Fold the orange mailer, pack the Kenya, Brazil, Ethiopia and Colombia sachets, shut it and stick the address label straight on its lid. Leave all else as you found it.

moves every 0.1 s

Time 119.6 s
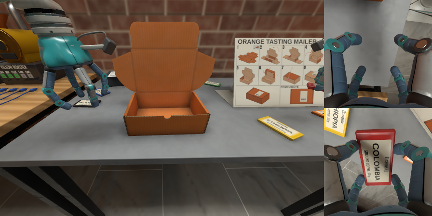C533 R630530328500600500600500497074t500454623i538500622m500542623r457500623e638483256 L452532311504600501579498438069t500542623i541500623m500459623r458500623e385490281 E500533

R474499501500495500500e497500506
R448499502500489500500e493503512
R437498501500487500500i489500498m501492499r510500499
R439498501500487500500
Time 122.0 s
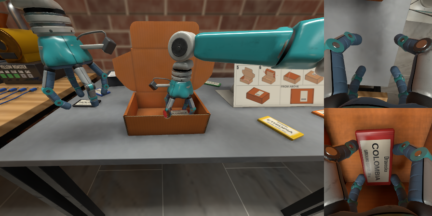C533 R515558333500600499568501573074t500454623i537500623m500541623r459500623e574501293 L452532311504600501579498438069t500542623i541500623m500459623r458500623e385490281 E500533

R501510499i490501498m503493499r509501499
Ri490501498m503493499r509501499
Ri491501498m503493499r509501498
Ri491501498m503493499r509501498
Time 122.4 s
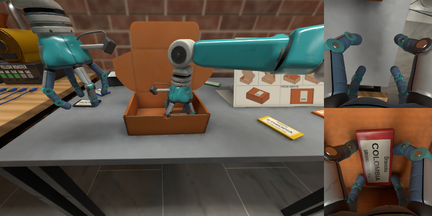C533 R515562334500600500567500574074t500454623i537500623m500541623r458500623e573503292 L452532311504600501579498438069t500542623i541500623m500459623r458500623e385490281 E500533

Rt500504500i493501499m502494499r507501499 L500495500
Rt500501500i498500500m501498500r502500500 L500475504502500500500
R500498499t500499500i501500500m500501500r499500500 L501454509504500500500e501469508
R500497499t500498500i502500500m500502500r498500500 L502445511505500499500e501459508
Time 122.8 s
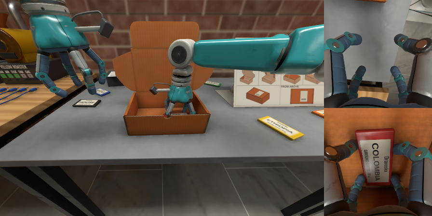C533 R515562334500600500567500574076t500453623i538500623m500542623r457500623e573503292 L452522313504600504579499438069t500542623i541500623m500459623r458500623e385483283 E500533

R500494499t500497500i503500500m500503500r497500500 L501444512505500499500e502456506
R500480497t500496500i503500500m500504500r497500500 L501445512505500499500e503457504
R500464496t500488500i518500500m500514500r487500500e504495503 L501445512505499499500e504461502
R501456495t500487499i521500499m500516499r485500500e507484506 L502445515506499499500e505461500
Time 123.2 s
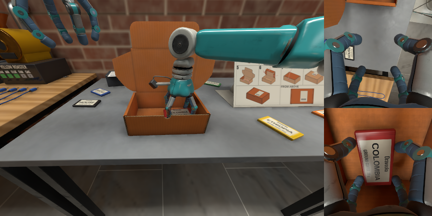C533 R515554333500600500567500574088t500447623i545500623m500548623r451500623e575501293 L452498319505599511579503439069t500542623i541500623m500459623r458500623e386465285 E500533

R501455494500501500500t500493500i514500500m500511500r490500500 L502449520508500498500e507466500
R505455493t500501500i504500500m500503500r497500500 L503463531512500497500e507480501
R511459489500501500500t500504500i499500500r501500500 L503477539515499497500
R525471483500503500500t500503500i498500500m500498500e532487498 L502489526510499498500
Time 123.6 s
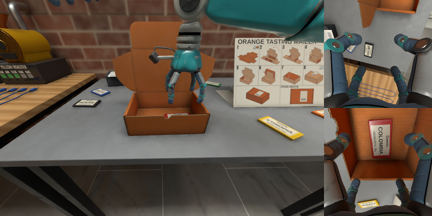C533 R517535329500600500568500573103t500442623i558500623m500558623r442500623e580492295 L453481333509596528580510441069t500542623i541500623m500459623r458500623e389455285 E500533

R539483476500505500500e546488493 L501496509
R546491472499505500500e551495486 L501498500
R547495472499505500500e549500481 L500498498501500500500
R547497473500506500500
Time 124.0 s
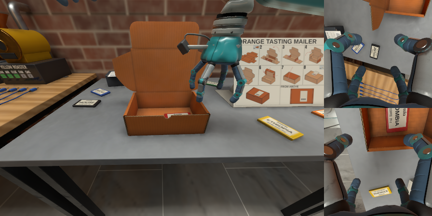C533 R536530318500600500573500568101t500443623i557500623m500557623r443500623e601489290 L454480335509595531580511441069t500542623i541500623m500459623r458500623e390455285 E500533

R544498474500505500500 L500499499
R527498484499503500500
R508499494
hold
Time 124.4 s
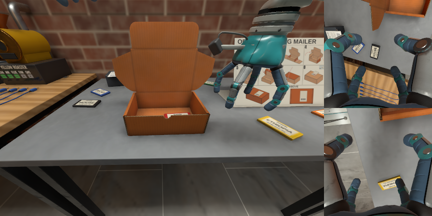C533 R548530311500600500577500564101t500443623i557500623m500557623r443500623e613489283 L454480335509595531580512441069t500542623i541500623m500459623r458500623e390455286 E500533

hold
hold
hold
hold
L500498498
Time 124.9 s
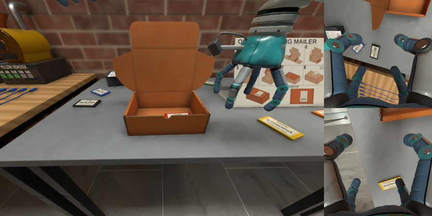C533 R548530311500600499577500564101t500443623i557500623m500557623r443500623e613489283 L454480335509595531580512441069t500542623i541500623m500459623r458500623e390455285 E500533

hold
L500498499
hold
hold
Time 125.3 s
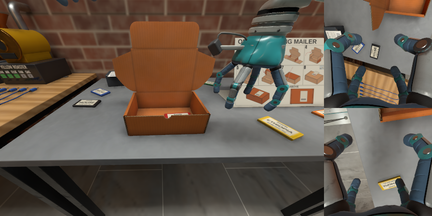C533 R548530311500600499577500564101t500443623i557500623m500557623r443500623e613489283 L454480335509595531580512441069t500542623i541500623m500459623r458500623e390455285 E500533

B498500497
B491500487
B481500473
R501497496 L501497495 B471500459
